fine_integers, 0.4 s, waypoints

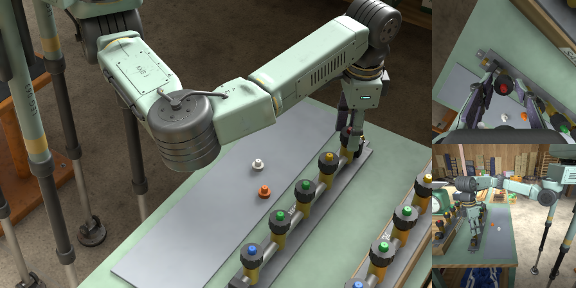R 672 156 92, 0 0 -100, 61 -79 0, 44. Camera 985 -719 916, -42 59 -69, 82 58 0
67204,15552,9186,-29759,-10058,35,4413

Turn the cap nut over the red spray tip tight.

67172,15551,9212,-28774,-12580,19,2664
